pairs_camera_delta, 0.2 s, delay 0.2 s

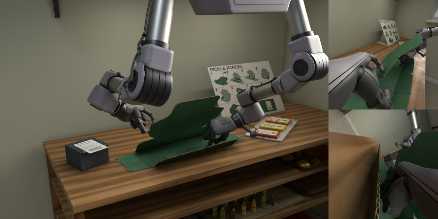R 180 144 1354, -48 74 47, -82 -20 -54, 0, tips 21 44 80, 20 46 124, 5 44 74, -11 40 66, -27 37 60. L -45 70 1197, 65 75 9, -23 30 -93, 29, tips 15 -16 108, 24 -77 110, 5 -44 74, -11 -40 66, -27 -38 60. Base. Camera 525, -3 -96 -27

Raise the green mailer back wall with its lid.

R: position x=+1 y=+9 z=+2 rotation rx=+0.2 ry=+0.1 rz=-0.8 thumb thumb_x=+0 thumb_y=+0 thumb_z=+0 index index_x=+0 index_y=+3 index_z=+0 middle middle_x=+0 middle_y=+0 middle_z=+0 ring ring_x=+0 ring_y=+0 ring_z=+0 little little_x=+0 little_y=+0 little_z=+0 | L: position x=-45 y=-48 z=+57 rotation rx=-0.1 ry=-0.6 rz=+0.3 thumb thumb_x=+0 thumb_y=+0 thumb_z=+0 index index_x=+0 index_y=+1 index_z=+0 middle middle_x=+0 middle_y=+0 middle_z=+0 ring ring_x=+0 ring_y=+0 ring_z=+0 little little_x=+0 little_y=+0 little_z=+0 | base forward=+0 left=+0 turn_left=+0.0
